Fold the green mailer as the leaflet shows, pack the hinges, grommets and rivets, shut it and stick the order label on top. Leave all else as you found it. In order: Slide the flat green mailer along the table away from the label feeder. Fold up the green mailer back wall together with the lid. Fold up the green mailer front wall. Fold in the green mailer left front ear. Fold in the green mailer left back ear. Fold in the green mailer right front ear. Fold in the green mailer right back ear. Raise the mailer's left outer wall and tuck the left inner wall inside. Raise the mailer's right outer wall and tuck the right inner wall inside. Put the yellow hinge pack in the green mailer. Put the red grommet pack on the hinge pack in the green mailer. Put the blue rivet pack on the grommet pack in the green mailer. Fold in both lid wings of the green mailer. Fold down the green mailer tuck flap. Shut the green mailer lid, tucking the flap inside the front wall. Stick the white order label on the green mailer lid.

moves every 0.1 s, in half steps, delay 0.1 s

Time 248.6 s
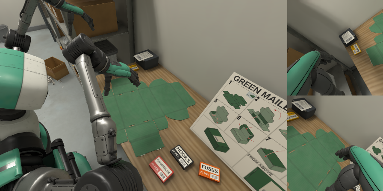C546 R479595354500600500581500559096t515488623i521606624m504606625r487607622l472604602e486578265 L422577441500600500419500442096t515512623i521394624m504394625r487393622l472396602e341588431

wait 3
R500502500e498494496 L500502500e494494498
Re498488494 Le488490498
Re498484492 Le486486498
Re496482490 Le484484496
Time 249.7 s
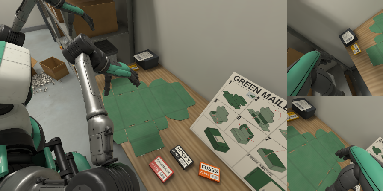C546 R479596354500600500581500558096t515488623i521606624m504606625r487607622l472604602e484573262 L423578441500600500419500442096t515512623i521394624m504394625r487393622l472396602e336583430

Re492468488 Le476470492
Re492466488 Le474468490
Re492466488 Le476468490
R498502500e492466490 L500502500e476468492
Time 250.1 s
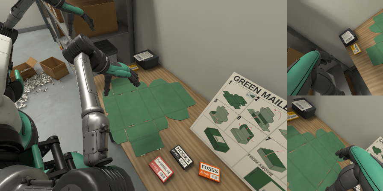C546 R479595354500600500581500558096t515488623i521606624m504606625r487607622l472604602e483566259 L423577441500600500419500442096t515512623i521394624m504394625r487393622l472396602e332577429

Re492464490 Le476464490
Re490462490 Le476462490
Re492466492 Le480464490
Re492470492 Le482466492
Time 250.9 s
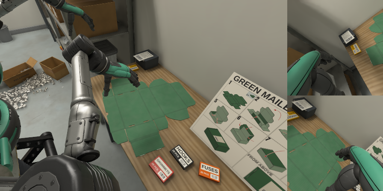C546 R479595354500600500581500558096t515488623i521606624m504606625r487607622l472604602e479552256 L423578441500600500419500442096t515512623i521394624m504394625r487393622l472396602e323562425

R498500500e492466498 Le486462492
Re492468498 Le488466494
Re494472498 L500498500e490468494
R500498500e494474498 Le490470496
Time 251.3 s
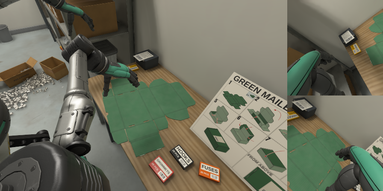C546 R479596354501600500581500558096t515488623i521606624m504606625r487607622l472604602e477543256 L423578441500600500419500442096t515512623i521394624m504394625r487393622l472396602e320553423

R498498498e494472498 Le490466494
Re494472500 Le490466494
Re496476500 L498498498e492470496
Re494472500 Le492466496
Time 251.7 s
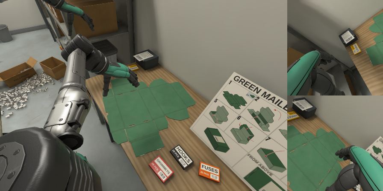C546 R479595354500600500581500558096t515488623i521606624m504606625r487607622l472604602e476538256 L422578441500600500419500442096t515512623i521394624m504394625r487393622l472396602e318546422

R500498500e494468502 Le492462494
Re496476502 Le496470496
Re498486500 Le496482498
R500496500e498488500 L500498500e498486498
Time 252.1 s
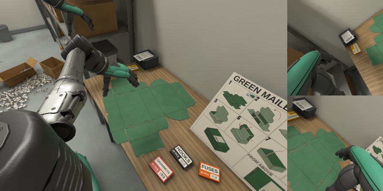C546 R479596354500600500581500558096t515488623i521606624m504606625r487607622l472604602e476533257 L422578441500600500419500442096t515512623i521394624m504394625r487393622l472396602e317540421

Re498490500 Le496486498
hold
hold
hold
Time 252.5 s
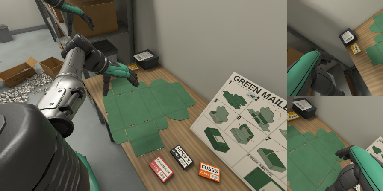C546 R479595354501600500581500558096t515488623i521606624m504606625r487607622l472604602e475531257 L422578441500600500419500442096t515512623i521394624m504394625r487393622l472396602e317538421

hold
hold
hold
B496500499
B485498495
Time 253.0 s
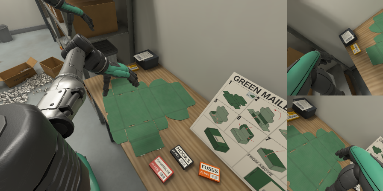C546 R479595354501600500581500558096t515488623i521606624m504606625r487607622l472604602e475532257 L422578441500600500419500442096t515512623i521394624m504394625r487393622l472396602e317538421

B470496490
B459495487
B459496487
B470497491
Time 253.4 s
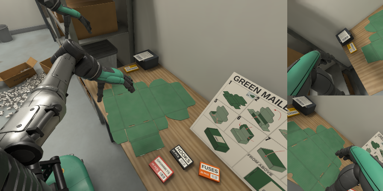C546 R473596345500600499583500556096t515488623i521606624m504606625r487607622l472604602e466532247 L419578433500600499417500444096t515512623i521394624m504394625r487393622l472396602e312538415

hold
hold
hold
hold
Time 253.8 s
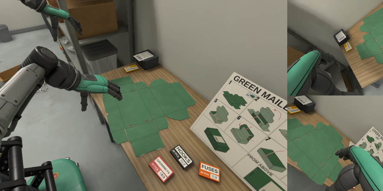C546 R466595337501600500584499555096t515488623i521606624m504606625r487607622l472604602e459532240 L413577425501600500416501445096t515512623i521394624m504394625r487393622l472396602e308538410

hold
hold
hold
hold
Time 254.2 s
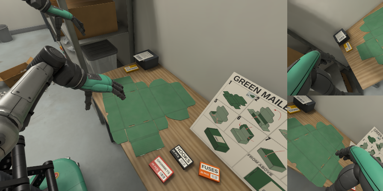C546 R466595337501600500584499555096t515488623i521606624m504606625r487607622l472604602e460532240 L414577425501600500416501445096t515512623i521394624m504394625r487393622l472396602e308538410

hold
hold
L498498498
hold
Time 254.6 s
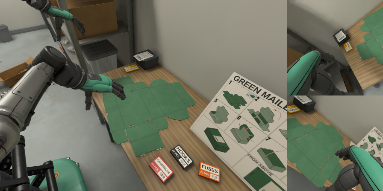C546 R467595338501600500584500555096t515488623i521606624m504606625r487607622l472604602e460532240 L415578426500600500416500445096t515512623i521394624m504394625r487393622l472396602e308538410

L502498498502502500500
L508498496502504502500
L514498492504508502500e514508506
L520496488506510502500e520514508
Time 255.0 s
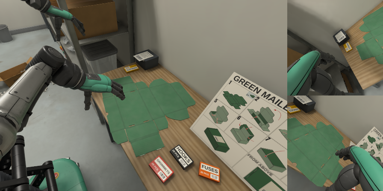C546 R467595337501600500584499555096t515488623i521606624m504606625r487607622l472604602e460532240 L415577426500600501416500446096t515512623i521394624m504394625r487393622l472396602e309537410

L522498486506512504500e526510508
Re502500500 L526496482506514504500e530512508
L528498480506514502500e532520506
L530500478506516502500e532528506
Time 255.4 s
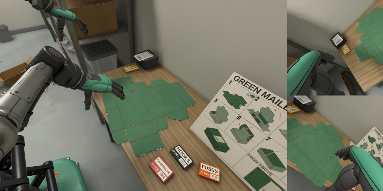C546 R467595337501600500584499555096t515488623i521606624m504606625r487607622l472604602e460532240 L420577422498600506411500455096t515512623i521394624m504394625r487393622l472396602e316541412

L530504476504516502500e534536506
R500498500 L528504478500514500500e532540504
L524508482498512500500e528546502
L520508486498512498500e524548500
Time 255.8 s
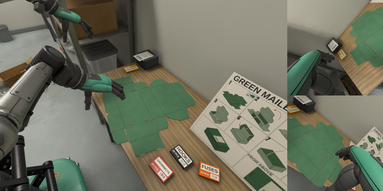C546 R467595337501600500584499555096t515488623i521606624m504606625r487607622l472604602e460532240 L426577418497600508407500464096t515512623i521394624m504394625r487393622l472396602e321547413

L514512490496510498500e516548498
L508514494494506498500e514552494
L502514500494504498500e510548492
L498514504494502498500e506542492
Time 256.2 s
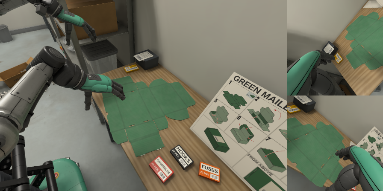C546 R467595337501600500584499555096t515488623i521606624m504606625r487607622l472604602e460531240 L429580416499600504404501471096t515512623i521394624m504394625r487393622l472396602e325560412

L496514504e504536494
L496512506496500500500e502530494
L498508504496500500500e502520494
L498504504e500510496
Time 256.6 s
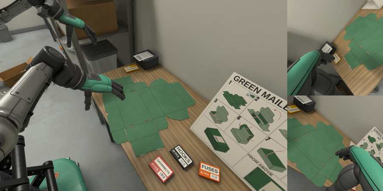C546 R467595337501600500584500555096t515488623i521606624m504606625r487607622l472604602e460532240 L429583417500600501404500472096t515512623i521394624m504394625r487393622l472396602e326566411

hold
hold
hold
hold
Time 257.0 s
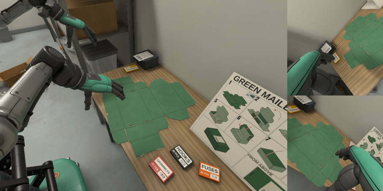C546 R467595337501600500584500555096t515488623i521606624m504606625r487607622l472604602e460532240 L428584417500600500404500471096t515512623i521394624m504394625r487393622l472396602e326567411

hold
B500504500
B500515500
B501529500
B501540500
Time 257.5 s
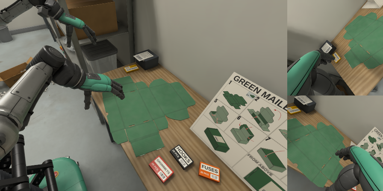C546 R466595339500600501584499555096t515488623i521606624m504606625r487607622l472604602e458532242 L427583419500600501404500472096t515512623i521394624m504394625r487393622l472396602e325567413

B501545501
B501544501
B502536501
B501523500
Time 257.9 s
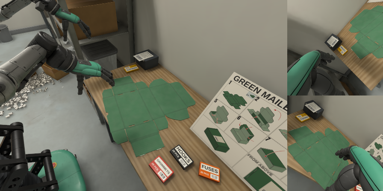C546 R453595359501600499583499555096t515488623i521606624m504606625r487607622l472604602e447532261 L415584439500600500404500471096t515512623i521394624m504394625r487393622l472396602e313567431

B500509500
hold
hold
hold
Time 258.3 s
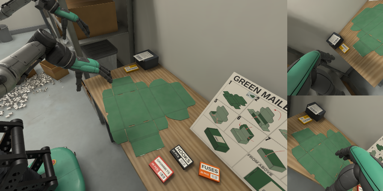C546 R453595359501600500584499555096t515488623i521606624m504606625r487607622l472604602e446532262 L415583439500600500404500471096t515512623i521394624m504394625r487393622l472396602e312567433

hold
hold
hold
hold
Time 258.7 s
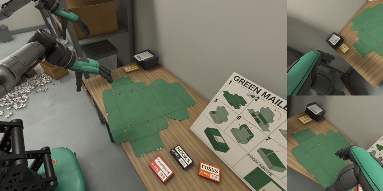C546 R453595360501600500583500555096t515488623i521606624m504606625r487607622l472604602e446532262 L414584440500600500404500471096t515512623i521394624m504394625r487393622l472396602e312567433

hold
hold
L500502500500498500500
L508508494498490504500
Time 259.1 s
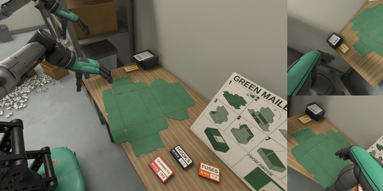C546 R453595360501600500583499555096t515488623i521606624m504606625r487607622l472604602e446532263 L414584440500600500404500471096t515512623i521394624m504394625r487393622l472396602e312567433

L518516484494482510500
L526524476492474514500
L530530474492468514500
L530532474492466516500
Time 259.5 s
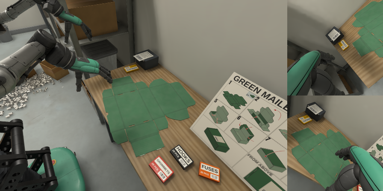C546 R453595360501600500583499555096t515488623i521606624m504606625r487607622l472604602e446532263 L418588436493600495410491457096t515512623i521394624m504394625r487393622l472396602e318568432

L530530474490466516500
L528528474492468514500
L526526476492470514500
L520522480494476512500
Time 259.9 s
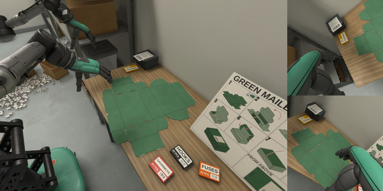C546 R453595360501600500583499555096t515488623i521606624m504606625r487607622l472604602e446532263 L424595430483597484427477436096t515512623i521394624m504394625r487393622l472396602e334571428

L516516486496482508500
L508510492
hold
L500500500500500500500
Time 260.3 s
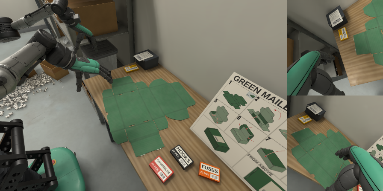C546 R453595360501600500583499555096t515488623i521606624m504606625r487607622l472604602e446532263 L427597427481596481433473431096t515512623i521394624m504394625r487393622l472396602e338571427

L500498500
hold
hold
R498500500500500502500
R494502500502502506500
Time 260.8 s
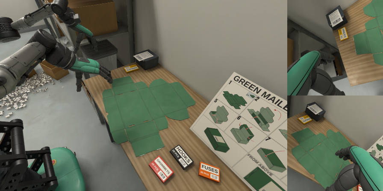C546 R453595360501600500583500555096t515488623i521606624m504606625r487607622l472604602e446532263 L427597427481596481433473431096t515512623i521394624m504394625r487393622l472396602e338571427

R490506500504504510500
R486508502504508516500e500498500 Le500500500
R482510504506510522500e498492502
R476510506508514528500e500498498
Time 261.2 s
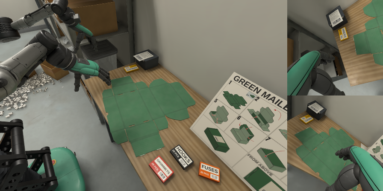C546 R450597360491600503585506552096t515488623i521606624m504606625r487607622l472604602e446532262 L427597427481596481433473431096t515512623i521394624m504394625r487393622l472396602e338571427

R472510506510518534500e500500494 Le498496500
R468506508512520540500e498496494
R466506510514524546500e498498492
R466496516515530550500e498498494
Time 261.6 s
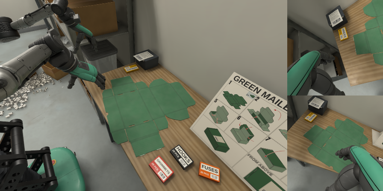C546 R443599362467593514587525541096t515488623i521606624m504606625r487607622l472604602e446531262 L426597427481596481433473431096t515512623i521394624m504394625r487393622l472396602e338571427

R466490520515536556500e500504490
R468480526517540560500e500500492 Le500494498
R474474530519544562500e498496490
R482466534519550566500e498498490
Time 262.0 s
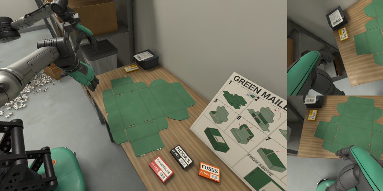C546 R434594369437565542577561522096t515488623i521606624m504606625r487607622l472604602e445531260 L427597427481596481433473431096t515512623i521394624m504394625r487393622l472396602e338571427

R496454538519554570500e498500488
R512446540519558574500e498500488
R530440540521564576500e498502488
R548438539521568580500e498502488
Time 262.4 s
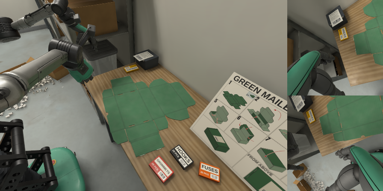C546 R435583378436527572547588509096t515488623i521606624m504606625r487607622l472604602e445531258 L427597428481596481433473431096t515512623i521394624m504394625r487393622l472396602e338572427

R566440533519572582500e498502488
R586442527519574584500e496496488
R604448517519576584500e498498488 Le500498502
R622458503519580586500e498504486
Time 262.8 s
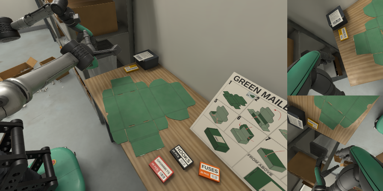C546 R452569386480486597493599513096t515488623i521606624m504606625r487607622l472604602e445531256 L426598427481596481433473431096t515512623i521394624m504394625r487393622l472396602e338571427

R630466487521582586500e498502488
R634488469521582586500e496498488
R634498455521580586500
R631514443521580586500
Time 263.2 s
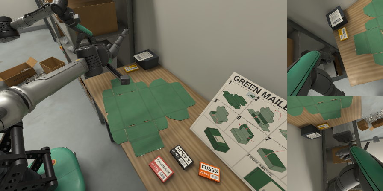C546 R487563379557483580449570551096t515488623i521606624m504606625r487607622l472604602e444531253 L426597427481596481433473431096t515512623i521394624m504394625r487393622l472396602e338571427

R621526431521580584500
R607536421521578582500e498500492
R589544417523576580500
R569552415521574578500
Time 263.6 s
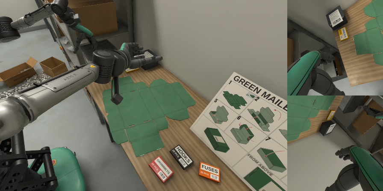C546 R512572362591520536459527587096t515488623i521606624m504606625r487607622l472604602e443531251 L427597427481596481433473431096t515512623i521394624m504394625r487393622l472396602e338571427

R551552417521572576500
R535552420521568572500
R521552426519566568500
R507550432519562564500
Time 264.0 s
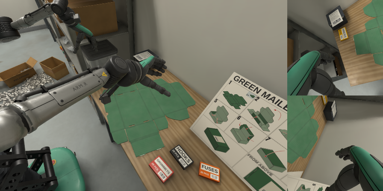C546 R519583345580560503495502600096t515488623i521606624m504606625r487607622l472604602e443530250 L427597428481596481433473431096t515512623i521394624m504394625r487393622l472396602e338571427

R497544440517558560500e498500494
R487538450515552558500e498494498
R480532460515548552500e498494498
R476528466513544548500e498498496
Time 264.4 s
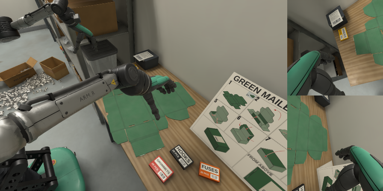C546 R516595332539591487541496591096t515488623i521606624m504606625r487607622l472604602e442530248 L427597428481596481433473431096t515512623i521394624m504394625r487393622l472396602e338571427

R476522470512538544500e498498496
R478516478510534538500e498496498
R478512484508528532500e500496502
R480508488506524528500
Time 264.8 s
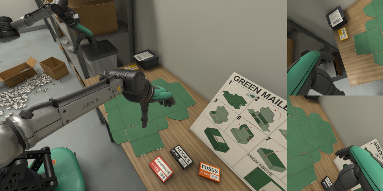C546 R511599327511599488561503579096t515488623i521606624m504606625r487607622l472604602e442530248 L427597427481596481433473431096t515512623i521394624m504394625r487393622l472396602e338571427

R484504490506518522500
R488502494504514516500
R490502496502510512500
R494500498
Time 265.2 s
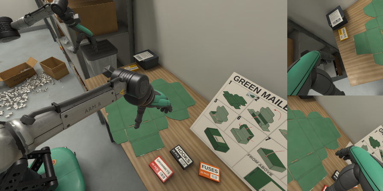C546 R507600325493599492570510571096t515488623i521606624m504606625r487607622l472604602e442530247 L427597427481596481433473431096t515512623i521394624m504394625r487393622l472396602e338571427

hold
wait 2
Lt511493502i500495498m500498500
Lt543468499i502485493m500490498r499495498l499499499
Lt559437483i504470481m500476494r498486495l496494496
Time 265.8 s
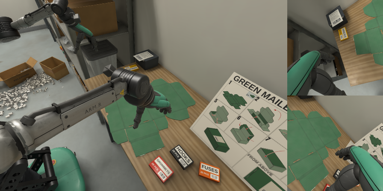C546 R506600325493599492570510571096t515488623i521606624m504606625r487607622l472604602e442530247 L427597427481596481433473431096t522508624i521392623m504393625r487393622l472396602e338571427

Lt545415463i505471479m500462483r497472485l492487490
Lt501414453i504477479m500466480r496470481l491485487
Lt483445467i502490489m500483488r497480484l492488488
Lm501491492r498490490
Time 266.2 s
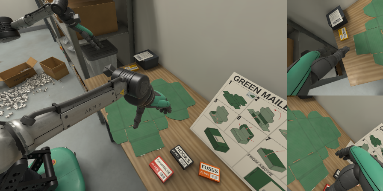C546 R506600325493599492570510571096t515488623i521606624m504606625r487607622l472604602e442530247 L427597427481596481433473431041t574412582i526360601m504352607r484361605l464384593e338571427

Lt489493497r499497495
R500502500t500501501i500499501m500498500r500498500l500499501 L500500500t493496499l499496496
R502522502t500507501i500493501m500493500r500493500l500495503 L510520494502508496500m500500499
R504550502t500512501i500488501m500488500r500488500l500492504e510534504 L522546488506516490500
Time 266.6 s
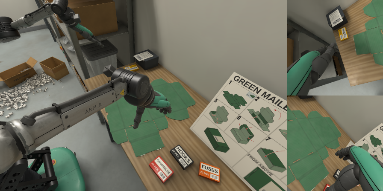C546 R506602325493599492570510571096t515490624i521603625m504604625r488604622l472603603e442531248 L427599427481596481431474432029t556397575i526360601m505347603r482358601l461380589e338572427

R504576502t500515501i500486501m500488500r500488500l501492504e512556504 L532568482508524484500r500497496l499498497e492514498
R506590500t500513500i500488500m500488500r500488500l501492504e510558506 L540578480510528482500t500500499m500501500l499498497e488536488
R506592500t500512500i500489500m500488500r500488500l500492503 L542584478510530480500m500501500e490546482
R504586502t500513500i500490500m500488500r500488500l500491502 L542588478510530480500m500496495e490542482
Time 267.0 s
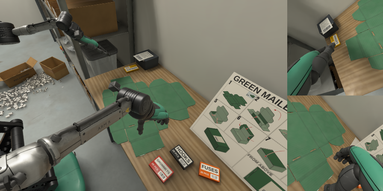C546 R508620326492599492570511571065t515507624i521586626m504588625r488588622l473592608e445542250 L436615423490599491417487446025t555396575i526360601m505352608r483358601l461379588e336579424

R502574502t500506500i500490500m500489500r500489500l500489501 L542586480510530478500
R502560502502500500500t500504500i500495500m500495500r500495500l500494500 L542586478510530478500
R504534502t500503500i500497500m500496500r500497500l500496500 L540584478512530480500
Rl500497500 L538580480512528480500m500501500
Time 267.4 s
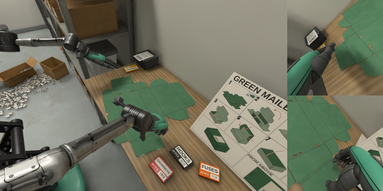C546 R509633326492599493570511571048t515515624i521578626m504578625r488578622l472582609e446548254 L445633419504600499406503465027t555396574i526360601m505349606r483358601l460379588e335586420

R500500500t500504500i500496500 L532570484508524484500
Rt499500500i500499500r500499500l500499500 L526554488506520486500m500497495
Rt500501500l500499500 L516532492504512490500
hold
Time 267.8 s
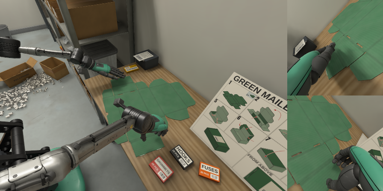C546 R509633326492599493570510571044t515517624i521575626m504577625r488577622l473580609e446548254 L451644417513599502403513478026t555396574i526360601m505351608r483358601l460379588e337590417

hold
hold
hold
R504514504 L504516502m500501500
R508528508500498500500t500499500 L506534504m500497496
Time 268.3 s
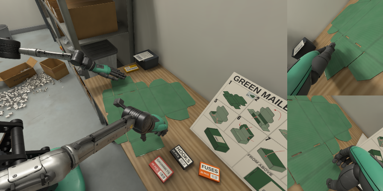C546 R509633326493599493570510571044t515518624i521576626m504577625r488577622l472579609e446548254 L452645417514599503403514479027t555396574i526360601m505350606r483358601l460379588e337591416

R506534506 L504540504
R504528502 L502536502
R500526500 L500532500
R498526500 L498532498
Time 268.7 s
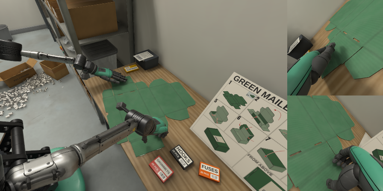C546 R510639327492599493569510571044t515517624i521576626m504577625r488577622l472579609e447551257 L453652417514599502403514479027t555396574i526360601m505350607r483358601l460379588e338592414

R500526500 L496538500m500498497
R500526500 L496542500i500497496m500499498r500497496
R498524500 L492538500500498508500i501498497m500503503
R494524500496498502500i500502500 L484532498i501499498m500501500r500499498
